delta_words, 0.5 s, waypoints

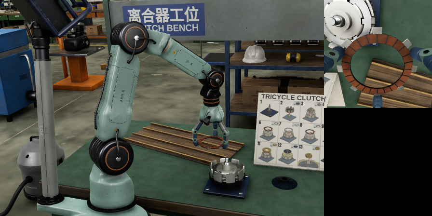R 152 623 1311, -1 100 1, -66 -1 75, 111, tips 0 -64 146, 54 31 146, -56 31 147. Base. Camera 772, -2 34 94, 100 7 0

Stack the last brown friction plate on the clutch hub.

R right 41 down 25 near 83 cw 1 close 15t500504500i493496500m507497500 B500500500
